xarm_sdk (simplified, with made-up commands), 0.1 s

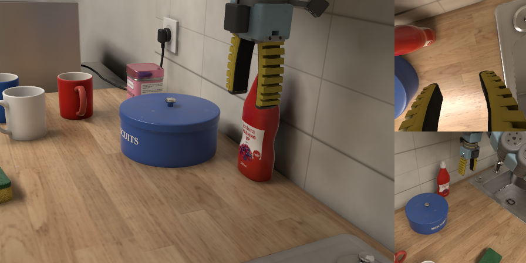R 663 63 184, 0 0 -100, 0 -100 0, 58. Camera 297 -460 370, 44 82 -36, 89 -45 6
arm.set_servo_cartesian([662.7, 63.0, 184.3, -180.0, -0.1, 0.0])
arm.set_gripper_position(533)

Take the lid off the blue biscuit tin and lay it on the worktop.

arm.set_servo_cartesian([659.5, 105.5, 175.3, -180.0, -0.2, -0.1])
arm.set_gripper_position(428)
